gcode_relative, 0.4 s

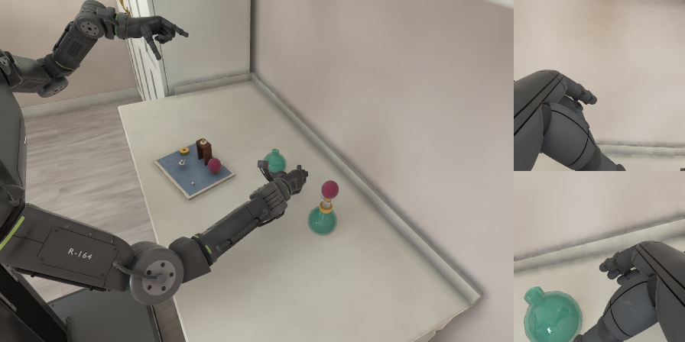R 690 -68 836, 18 86 -47, 98 -20 1, 81, tips 13 -10 103, 18 89 104, 3 90 105, -11 90 102, -24 88 86. L 493 223 1124, 47 -68 -57, -88 -30 -37, 60, tips 13 11 103, 13 -88 104, 5 -36 63, -8 -33 56, -18 -33 50. Base. Camera 302 -633 1446, 35 66 -67, 89 -45 2

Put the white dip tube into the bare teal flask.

T1 G91 G1 X9.8 Y41.2 Z-14.1
T2 G91 G1 X0.0 Y-0.3 Z0.1 A0.0 B0.0 C0.0 S41.6
T2 M100 (thumb) 0.2 -14.2 1.1
T2 M100 (index) -0.7 14.8 1.3
